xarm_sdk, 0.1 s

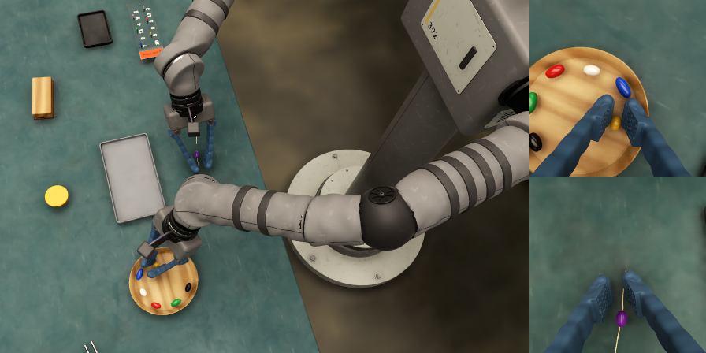R 597 -30 18, -3 49 -87, 100 5 0, 12. L 762 167 21, 45 13 -88, 28 -96 0, 10. Camera 752 478 1203, -22 -34 -92, -94 33 10
right.set_servo_cartesian([597.0, -29.7, 17.6, 180.0, -29.3, 93.0])
right.set_gripper_position(82)
left.set_servo_cartesian([761.7, 167.2, 21.1, 179.9, -28.0, 16.1])
left.set_gripper_position(67)

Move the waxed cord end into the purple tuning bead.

right.set_servo_cartesian([597.1, -34.5, 22.3, 179.9, -29.3, 93.0])
left.set_servo_cartesian([761.6, 167.3, 21.1, 179.9, -28.1, 16.1])
left.set_gripper_position(51)
